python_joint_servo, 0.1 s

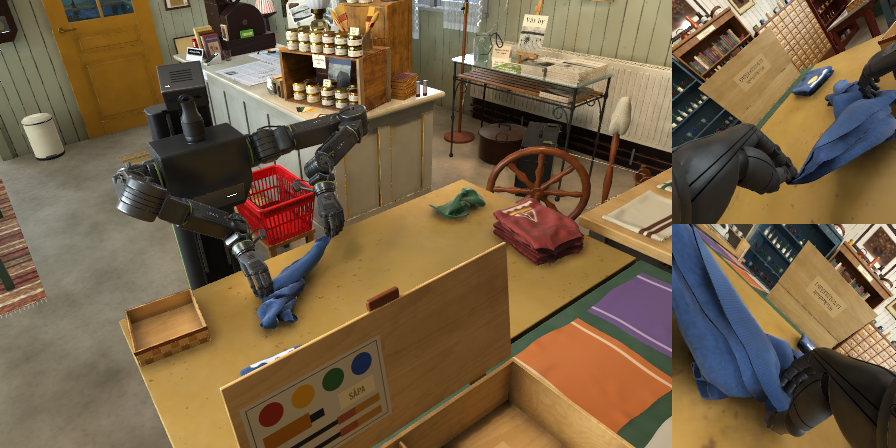R joints 109 8 -130 125 35 -80 133, 458 1 19, 29 1 -96, 96 3 29, 31, tips 13 17 104, 17 60 105, 3 60 105, -10 60 102, -23 64 92. L joints 124 78 -126 140 51 -51 60, 445 221 113, 19 -6 -98, -94 29 -20, 0, tips 10 -40 102, 18 -39 104, 3 -43 106, -11 -38 102, -23 -40 92. Torso joints 609. Base. Camera 1544 -347 888, -75 41 -52, 51 85 -8
right.servo_j([1.901, 0.145, -2.263, 2.176, 0.607, -1.395, 2.323])
right.gripper.move(0.031)
right.move_thumb(0.013, 0.017, 0.104)
right.move_index(0.017, 0.060, 0.105)
right.move_middle(0.003, 0.060, 0.105)
right.move_ring(-0.010, 0.060, 0.102)
right.move_little(-0.023, 0.064, 0.092)
left.servo_j([2.157, 1.362, -2.205, 2.443, 0.888, -0.888, 1.045])
left.gripper.move(0.000)
left.move_thumb(0.010, -0.040, 0.102)
left.move_index(0.018, -0.039, 0.104)
left.move_middle(0.003, -0.043, 0.106)
left.move_ring(-0.011, -0.038, 0.102)
left.move_little(-0.023, -0.040, 0.092)
torso.move(0.609)
base.move(0.000, 0.000, 0.000)

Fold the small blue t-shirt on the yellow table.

right.servo_j([1.894, 0.143, -2.269, 2.164, 0.599, -1.391, 2.322])
right.gripper.move(0.023)
right.move_thumb(0.013, 0.021, 0.104)
right.move_index(0.017, 0.055, 0.105)
right.move_middle(0.003, 0.055, 0.105)
right.move_ring(-0.010, 0.056, 0.102)
right.move_little(-0.023, 0.059, 0.092)
left.servo_j([2.157, 1.360, -2.205, 2.441, 0.890, -0.887, 1.045])
left.move_thumb(0.019, -0.074, 0.078)
left.move_index(0.015, -0.019, 0.092)
left.move_middle(0.005, -0.030, 0.099)
left.move_ring(-0.010, -0.039, 0.102)
